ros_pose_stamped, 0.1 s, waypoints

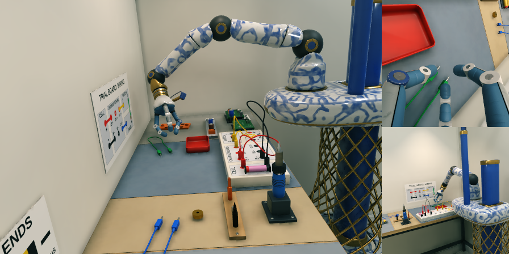R 609 129 881, -21 66 -72, 76 57 30, 31, tips 0 -24 146, 20 12 146, -20 12 146. Base. Camera 482 1180 1234, 4 -95 -31, -100 -2 -8
pose: {position: {x: 0.6086, y: 0.1287, z: 0.8812}, orientation: {x: -0.366, y: -0.851, z: -0.284, w: 0.248}}
gripper: {position: 0.0309}
thumb: {thumb_x: 0.0000, thumb_y: -0.0235, thumb_z: 0.1465}
index: {index_x: 0.0202, index_y: 0.0116, index_z: 0.1464}
middle: {middle_x: -0.0205, middle_y: 0.0117, middle_z: 0.1463}
base: {forward: 0.0000, left: 0.0000, turn_left: 0.000}

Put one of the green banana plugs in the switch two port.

pose: {position: {x: 0.6111, y: 0.1266, z: 0.8416}, orientation: {x: -0.340, y: -0.859, z: -0.299, w: 0.240}}
gripper: {position: 0.0305}
thumb: {thumb_x: 0.0000, thumb_y: -0.0229, thumb_z: 0.1465}
index: {index_x: 0.0201, index_y: 0.0116, index_z: 0.1462}
middle: {middle_x: -0.0203, middle_y: 0.0115, middle_z: 0.1462}
base: {forward: -0.0003, left: 0.0003, turn_left: 0.000}
